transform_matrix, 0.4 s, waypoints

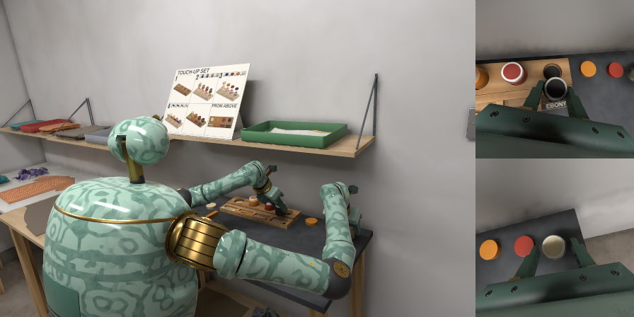R 670 -370 33, 56 -1 -83, -2 -100 0, 60. L 652 -109 69, 54 -17 -82, -31 -95 -1, 43. Base. Camera -309 -704 613, 74 61 -28, 61 -79 -9
right matrix: 0.827 -0.016 0.562 0.670 -0.012 -1.000 -0.011 -0.370 0.563 0.003 -0.827 0.033; gripper: 0.060
left matrix: 0.782 -0.308 0.541 0.652 -0.260 -0.951 -0.167 -0.109 0.566 -0.010 -0.824 0.069; gripper: 0.043
base: 0.000 0.000 0.000

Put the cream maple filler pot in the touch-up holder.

right matrix: 0.826 -0.017 0.563 0.669 -0.012 -1.000 -0.012 -0.369 0.563 0.003 -0.826 0.033; gripper: 0.033
left matrix: 0.782 -0.309 0.541 0.664 -0.260 -0.951 -0.167 -0.110 0.566 -0.010 -0.824 0.070; gripper: 0.033
